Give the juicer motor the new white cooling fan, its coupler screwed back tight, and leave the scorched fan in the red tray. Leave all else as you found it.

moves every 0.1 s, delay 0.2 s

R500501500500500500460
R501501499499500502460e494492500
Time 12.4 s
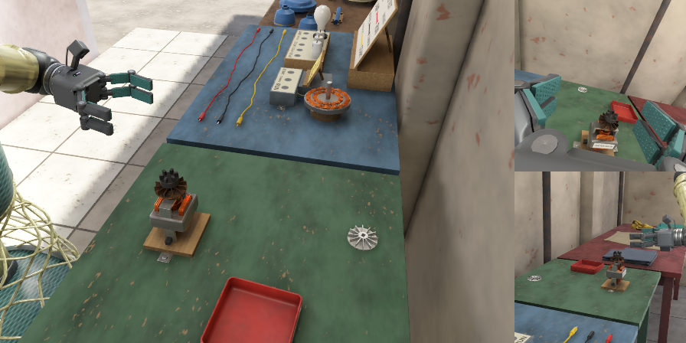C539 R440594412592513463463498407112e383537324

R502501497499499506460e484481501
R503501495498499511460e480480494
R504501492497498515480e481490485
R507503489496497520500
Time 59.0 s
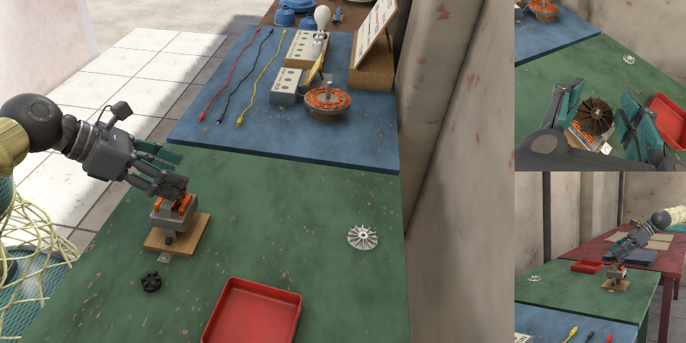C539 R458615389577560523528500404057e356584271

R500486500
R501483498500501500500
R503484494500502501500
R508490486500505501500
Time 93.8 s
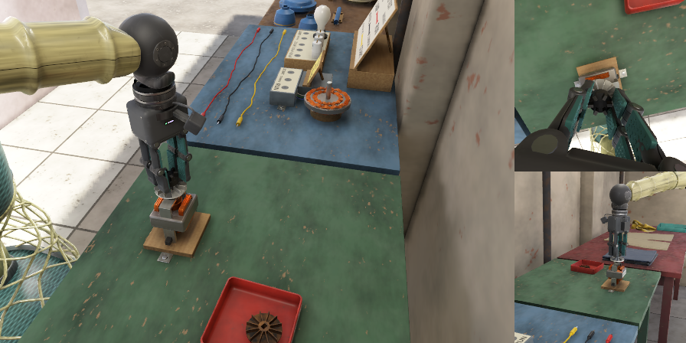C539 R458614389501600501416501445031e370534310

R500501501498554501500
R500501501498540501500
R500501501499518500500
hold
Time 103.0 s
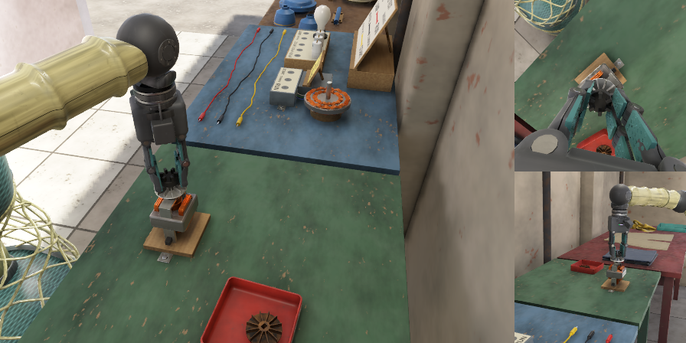C539 R458614389500600501599500513031e379563298

R499501500499552500500
R499501500499552500500
R499501500499552500500e495482506
R499501500498552500500
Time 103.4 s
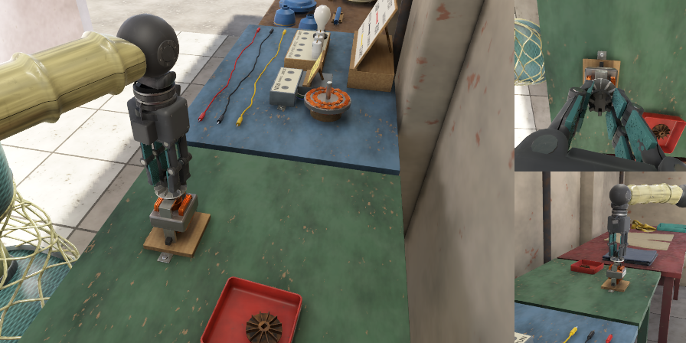C539 R458614389500600501578500438031e377556299

R499501500498552500500
R499501500498552500500
R499501500498552500500e494480510
R499501500498553500500
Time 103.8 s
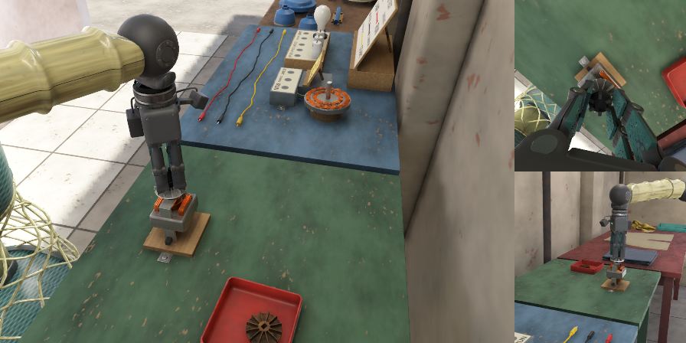C539 R458614389500600501511501401031e374548302

R499501501498554501500
R499501501498555501500
R499501501498555501500
R500501501498555501500e494476518
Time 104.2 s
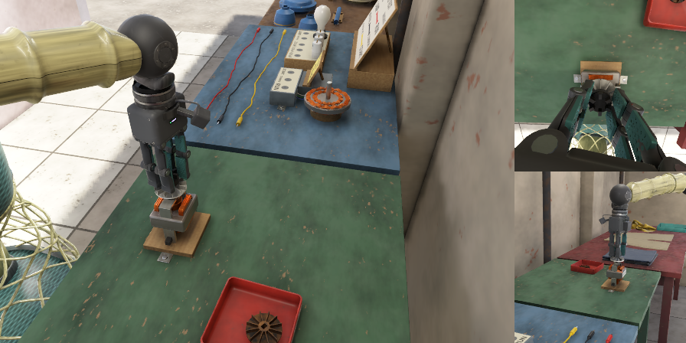C539 R458614389501600501435502424031e371539306

R500501501498555501500
R500501501499550501500
R500501501499541501500
R500501500499527501500
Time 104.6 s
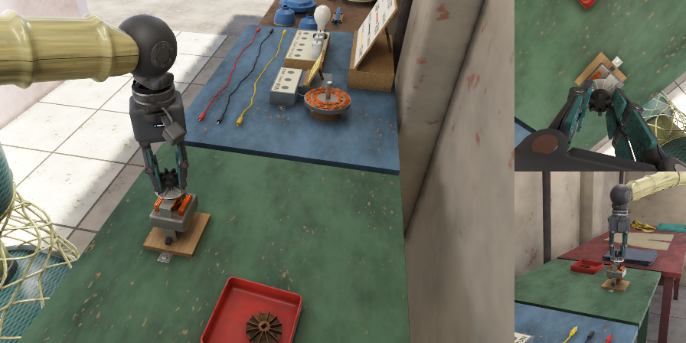C539 R458614389501600501400501497031e368529313

R500501501499511501500
hold
hold
R500501501500486501527
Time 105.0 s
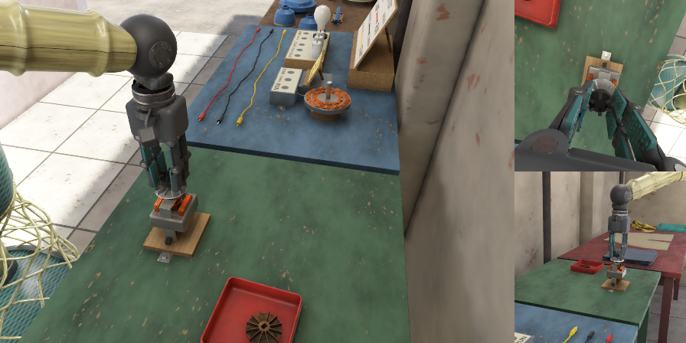C539 R458614389501600500404501529031e366525317

R500501501500471501500
R500501500500458501500
R500502500500449501500
R500502500500445501500e510527482
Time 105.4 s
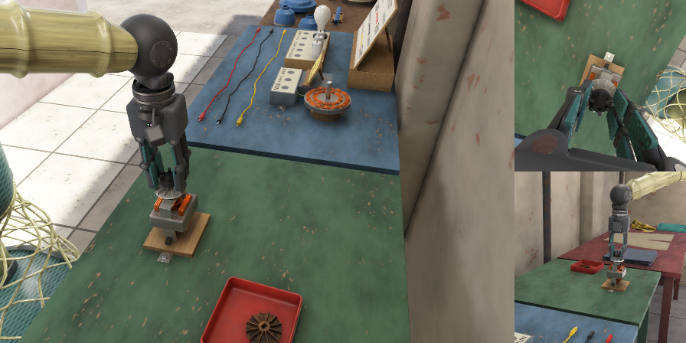C539 R458614389501600500400501500054e368530313

R500501500500445501500
R500501500501445501500
R499501501501446500500
R500501500500447500500
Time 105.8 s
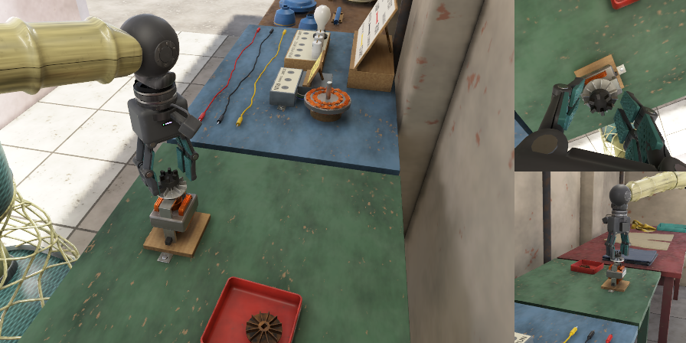C539 R458614389500600500432500426058e373541306

R500501500500447500500
R500502500501448501500
R500502500501448501500e507522491
R500501500500448500500
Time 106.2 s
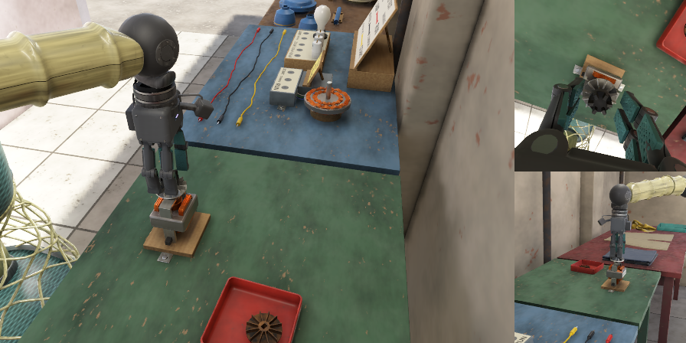C539 R458614389500600500507500400058e375550302

R500501501500448500500
R499501501501448500500
R500502500501448501500
R500501500500448501500e506518496
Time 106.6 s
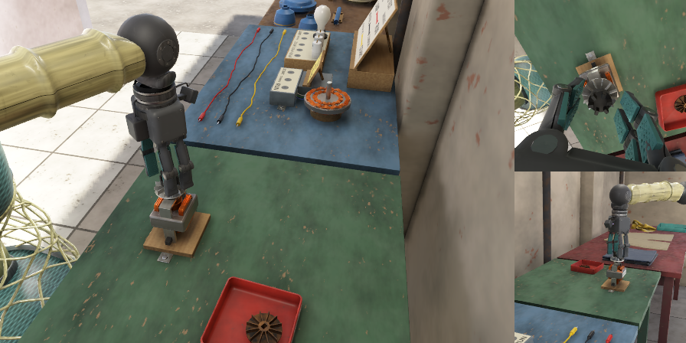C539 R458614389500600500576500435058e378558299

R500501501500448500500
R500501501500448500500
R500501500500448500500
R500502500500448501500
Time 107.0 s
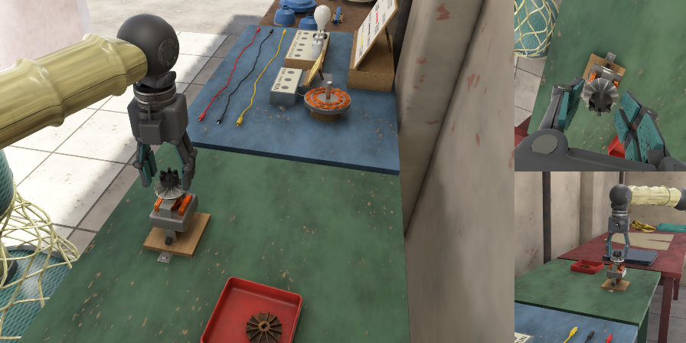C539 R458614389500600500600500509058e380565297

R500501500500448501500e506517498
R500501501501451500500
R500501500501458500500
R500501500500475500464
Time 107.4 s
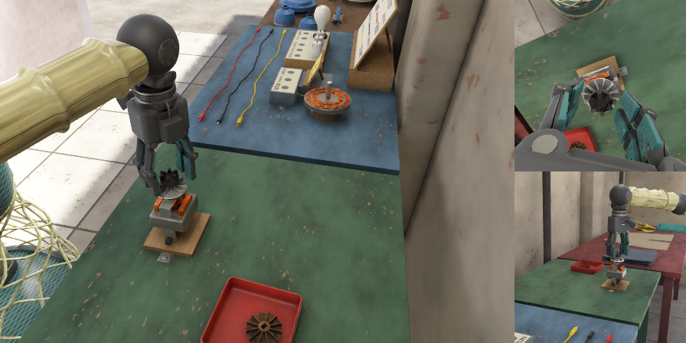C539 R458614389500600500564500577058e382572296

R500501501499503500500
R500501501499527500500
R500501500500542500500
R499501500500550500500e496487502
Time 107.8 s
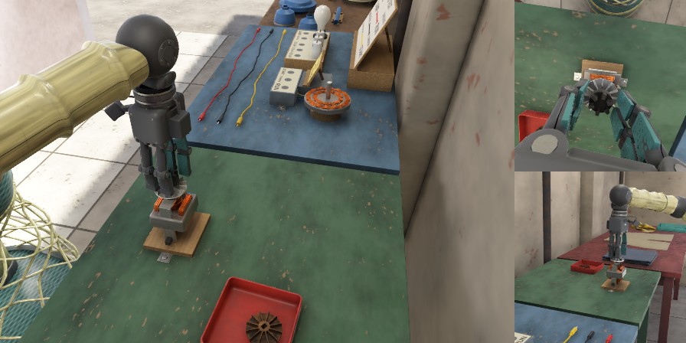C539 R458614389500600500548500588031e382572296

R499501500499553500500
R499501500499553500500
R499501500499553500500e495484503
R499501500499552500500
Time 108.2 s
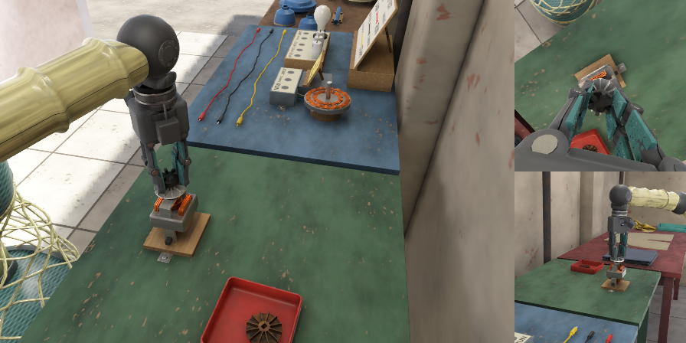C539 R458614389500600500595500531030e380566297

R499501500499552500500
R499501500499553500500e495482505
R499501500498553500500
R499501500498552500500
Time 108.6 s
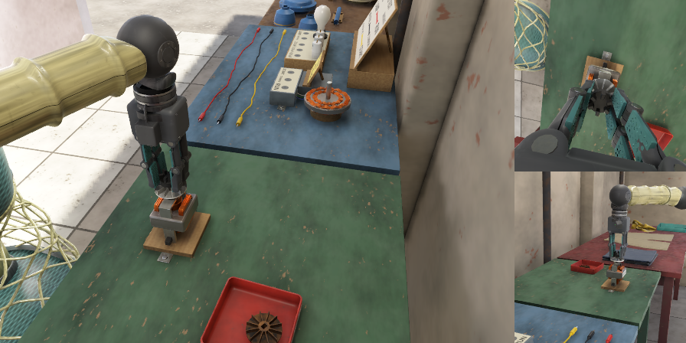C539 R458614389500600501589500454030e378559298

R499501500499552500500
R499501500499553500500e494481507
R499501500498553500500
R499501500498552500500
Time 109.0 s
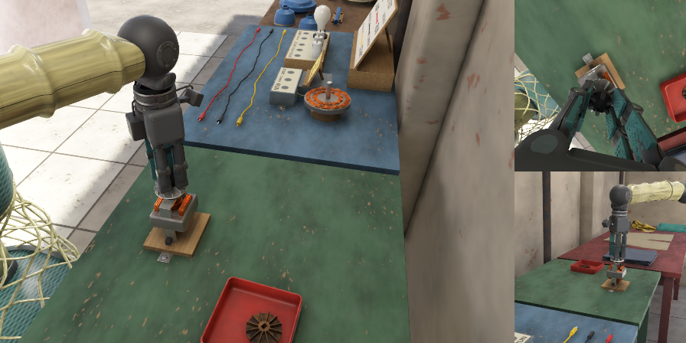C539 R458614389500600501529501404030e375551301

R499501500498552500500
R499501500498553501500e494479512
R499501500498553501500
R499501500498554501500
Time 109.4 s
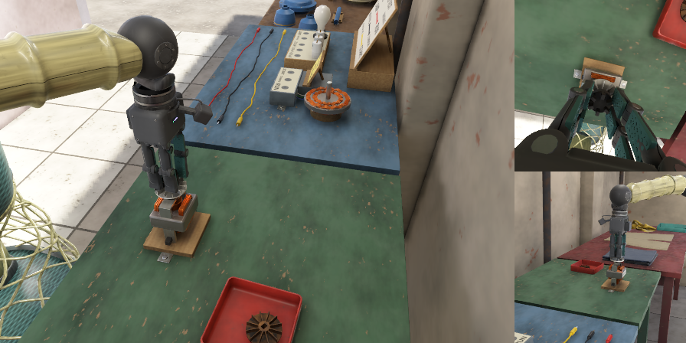C539 R458614389501600501452502412030e372543304

R499501500498555501500
R499501500498555501500
R499501500498550501500e494478518
R499501500499540501500
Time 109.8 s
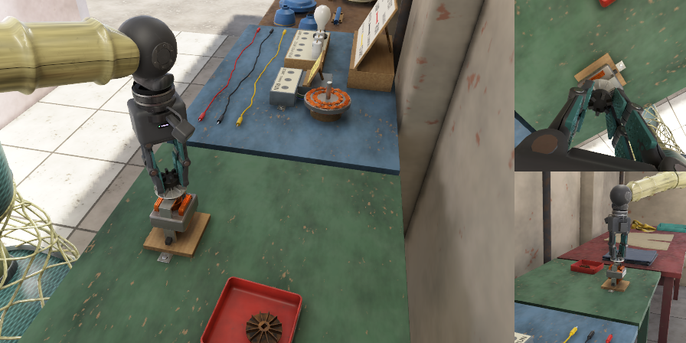C539 R458614389501600501403502476030e369532311

R499501500499527501500
R499501500499512501500
hold
hold
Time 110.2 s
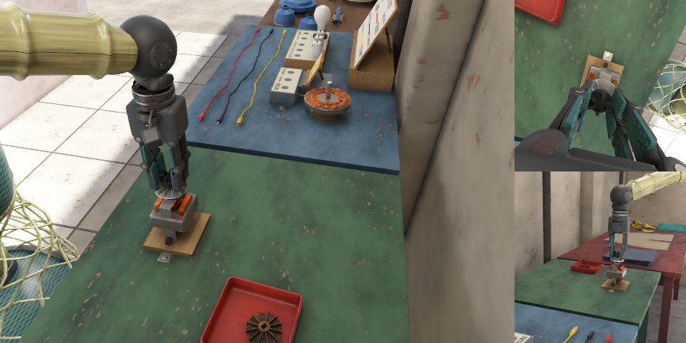C539 R458614389501600500404501527030e367527315

R499501500500486501528
R499501500500471501500
R500501500499458501500
R500501500500450501500
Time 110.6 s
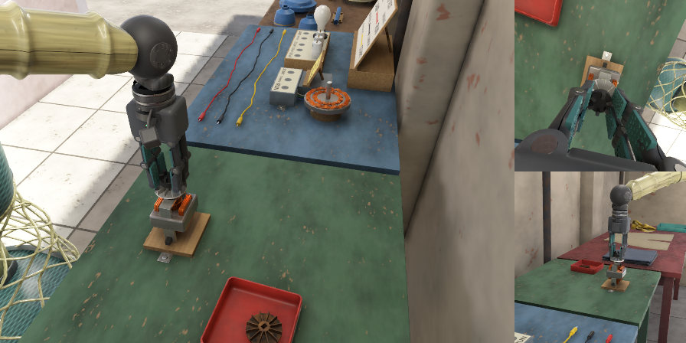C539 R458615389501600501401501514038e368530313

R500501501500446501500
R500501500500445500500
R500501500501446500500
R500501500501448501500e508524487
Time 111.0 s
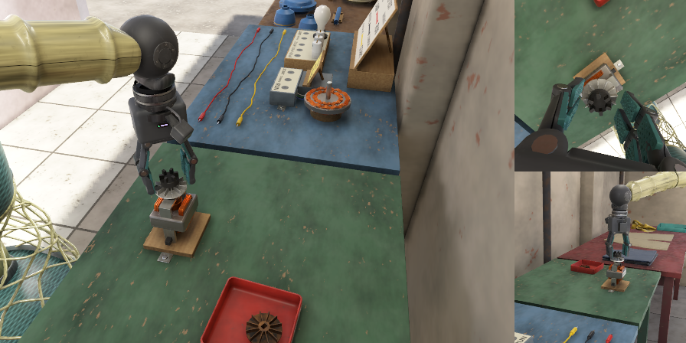C539 R458614389500600500418500442058e371539307

R500501500500448501500
R500502501500448500500
R500501501501448500500
R500501500501448500500
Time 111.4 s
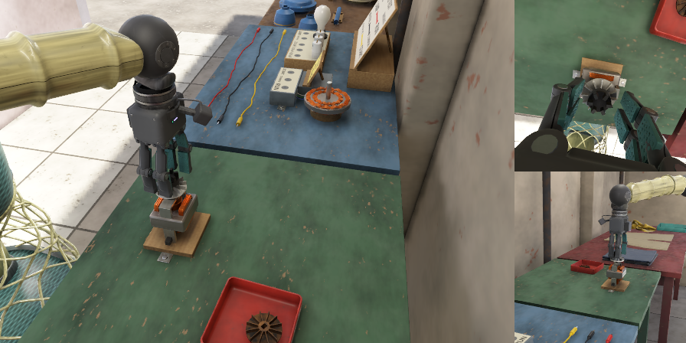C539 R458614389500600500485500401058e375548302

R500502500500448500500e507519494
R500501501500448500500
R500501501500448501500
R500501500500448501500
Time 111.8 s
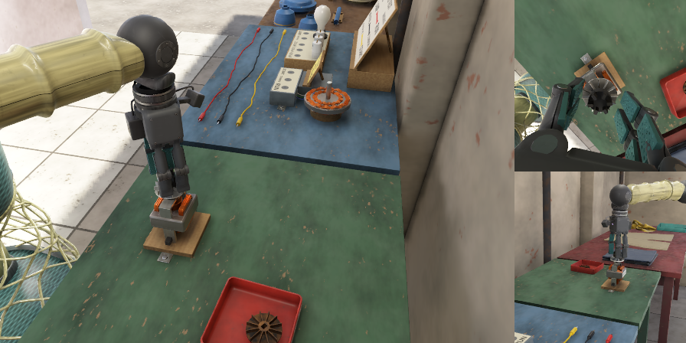C539 R458614389501600500560500420058e377557299

R500501500501448501500
R500501500501448500500e505518495
R500501501500448500500
R500501501500448500500
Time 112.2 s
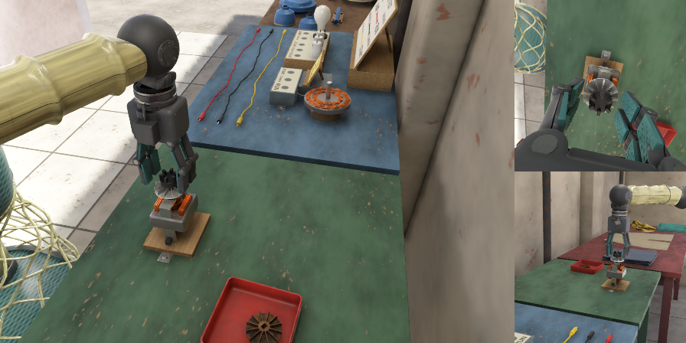C539 R458614389500600500599500487058e380564297

R500501501500448501500
R500501500500448501500e505516498
R500501500501450500500
R500501500500458500500
